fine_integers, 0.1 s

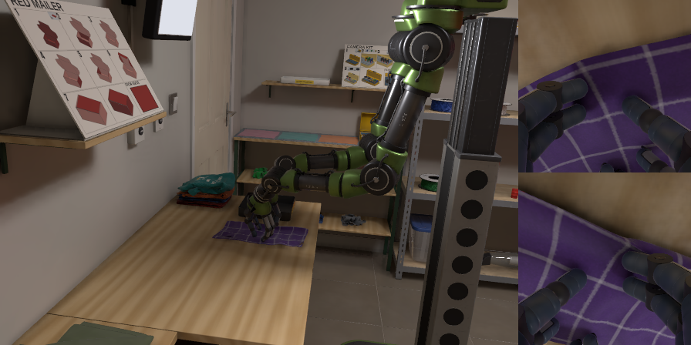R 537 -45 21, -5 10 -99, -89 -46 0, 28, tips 0 -23 145, 12 22 146, -12 22 147. L 543 44 21, -5 -11 -99, 90 -44 0, 28, tips 0 23 146, 12 -22 147, -12 -22 147. Base. Camera 295 1584 678, 16 -95 -27, -98 -18 4
53653,-4494,2133,-26354,15940,1519,2785,0,-2303,14537,1152,2219,14641,-1151,2165,14701,54260,4369,2121,26112,16236,-1507,2759,0,2278,14578,1152,-2189,14652,-1152,-2194,14672,0,0,0

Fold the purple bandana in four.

53740,-4492,1762,-26349,15932,1501,2792,0,-2338,14531,1151,2179,14659,-1152,2176,14696,54248,4350,1649,26107,16230,-1506,2798,0,2271,14582,1152,-2199,14647,-1151,-2150,14667,-14,20,3
